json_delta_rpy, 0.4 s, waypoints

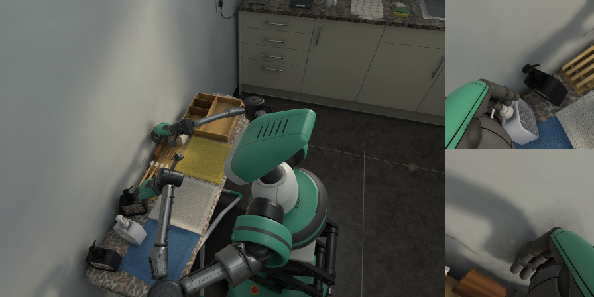R 678 -240 857, 37 -1 -93, 93 -2 37, 16, tips 15 31 124, 21 62 125, 4 62 126, -13 63 121, -28 65 109. L 486 120 992, 0 0 -100, -100 0 0, 96, tips 15 12 123, 21 -106 124, 4 -106 125, -13 -107 122, -28 -104 102. Base. Camera 48 550 1903, 23 -61 -76, -95 -30 -5

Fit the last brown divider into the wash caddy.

{"right": {"position": {"x": 1.0, "y": 3.4, "z": -41.4}, "rotation": {"roll": 0.1, "pitch": -0.7, "yaw": 0.4}, "grip": 0.18, "thumb": {"thumb_x": 0.1, "thumb_y": -0.1, "thumb_z": 0.0}, "index": {"index_x": 0.0, "index_y": -0.1, "index_z": 0.0}, "middle": {"middle_x": 0.0, "middle_y": -0.1, "middle_z": 0.0}, "ring": {"ring_x": 0.0, "ring_y": -0.1, "ring_z": 0.0}, "little": {"little_x": -0.1, "little_y": 0.8, "little_z": 0.0}}, "left": {"position": {"x": -0.3, "y": -0.1, "z": 0.2}}}
